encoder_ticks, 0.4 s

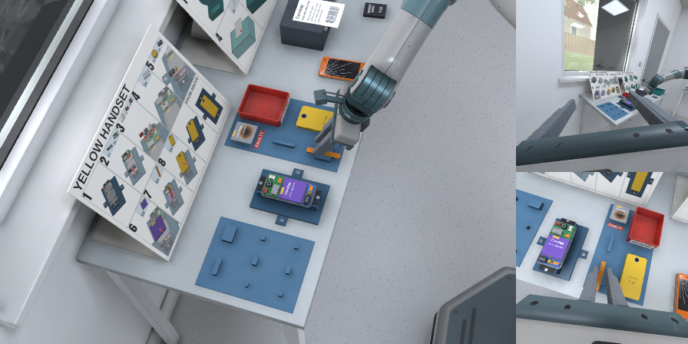R joints 102 46 -110 117 -112 66 71, 637 -222 43, 41 4 -91, 10 -99 0, 18. L joints 4 45 52 118 -68 79 -11, 472 463 287, 72 -69 -7, -66 -71 27, 128. Torso joints 596. Base. Camera 444 546 1407, 20 -43 -88, -96 -26 -10
3205,2573,791,3384,774,2804,2860,18,2095,2562,2638,3395,1271,2951,1918,128,596,0,0,2048

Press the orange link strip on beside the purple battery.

3180,2571,793,3451,624,2861,3054,18,2094,2562,2638,3395,1271,2951,1919,128,596,0,0,2048
